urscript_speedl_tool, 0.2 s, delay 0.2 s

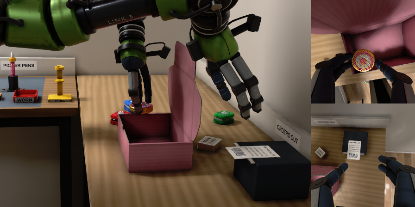R 149 214 800, 42 89 15, 32 1 -95, 71, tips 0 -45 146, 12 44 147, -12 44 147. L -23 306 1082, 18 98 3, -14 6 -99, 49, tips 0 34 145, 12 -32 146, -12 -31 147. Base. Camera 410, 1 27 96, 100 -4 0

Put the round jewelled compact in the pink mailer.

speedl(in_tool([0.001, 0.003, 0.002, 0.00, 0.00, 0.00]), a=5) # right
rq_move(110) # right
set_thumb([0.000, 0.000, 0.000]) # right
set_index([0.000, 0.000, 0.000]) # right
set_middle([0.000, 0.000, 0.000]) # right
speedl(in_tool([-0.003, 0.033, 0.139, -0.01, -0.01, 0.03]), a=5) # left
rq_move(187) # left
set_thumb([0.000, 0.000, 0.000]) # left
set_index([0.000, 0.000, 0.000]) # left
set_middle([0.000, 0.000, 0.000]) # left
set_base([0.000, 0.000, 0.00])
